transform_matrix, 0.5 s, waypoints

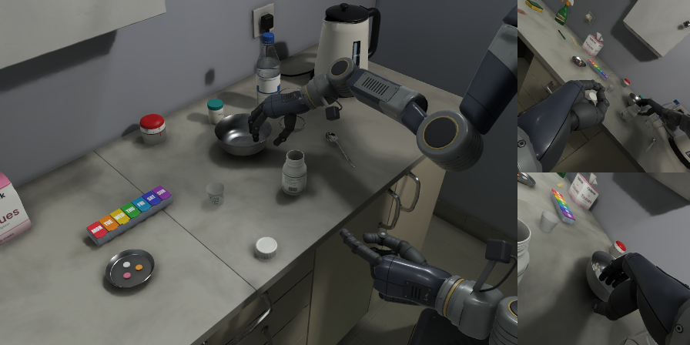R 527 -465 803, 32 -11 -94, 92 -22 34, 36, tips 15 21 124, 21 72 126, 4 72 125, -12 73 122, -28 75 109. L 452 -23 898, -15 -96 -24, -99 16 0, 0, tips 33 -78 95, 29 -110 121, 5 -40 64, -10 -38 58, -22 -37 55. Camera 765 431 1475, -18 -74 -64, -97 25 -2
right matrix: 0.244 0.916 0.320 0.527 0.969 -0.219 -0.113 -0.465 -0.034 0.337 -0.941 0.803; gripper: 0.036; thumb: 0.015 0.021 0.124; index: 0.021 0.072 0.126; middle: 0.004 0.072 0.125; ring: -0.012 0.073 0.122; little: -0.028 0.075 0.109
left matrix: -0.039 -0.988 -0.151 0.452 -0.238 0.156 -0.959 -0.023 0.970 -0.002 -0.241 0.898; gripper: 0.000; thumb: 0.033 -0.078 0.095; index: 0.029 -0.110 0.121; middle: 0.005 -0.040 0.064; ring: -0.010 -0.038 0.058; little: -0.022 -0.037 0.055

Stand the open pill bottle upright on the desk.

right matrix: 0.244 0.916 0.320 0.520 0.969 -0.219 -0.113 -0.460 -0.034 0.337 -0.941 0.819; gripper: 0.070; thumb: 0.015 0.005 0.124; index: 0.021 0.089 0.126; middle: 0.004 0.089 0.125; ring: -0.012 0.090 0.121; little: -0.027 0.091 0.108
left matrix: -0.040 -0.988 -0.151 0.452 -0.238 0.156 -0.959 -0.023 0.970 -0.002 -0.242 0.898; thumb: 0.033 -0.079 0.095
